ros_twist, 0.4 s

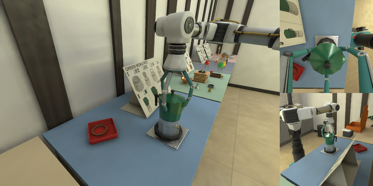R 500 -35 155, 0 0 -100, -81 59 0, 93, tips 0 -53 199, 48 27 200, -43 26 199. Camera 373 439 419, 46 -78 -41, -86 -51 0

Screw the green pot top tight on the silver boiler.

twist: {linear: {x: -0.002, y: 0.000, z: -0.001}, angular: {x: -0.01, y: 0.01, z: -0.78}}
gripper: {position: 0.078}
thumb: {thumb_x: 0.000, thumb_y: 0.000, thumb_z: 0.000}
index: {index_x: 0.000, index_y: 0.002, index_z: 0.002}
middle: {middle_x: -0.005, middle_y: -0.001, middle_z: 0.002}
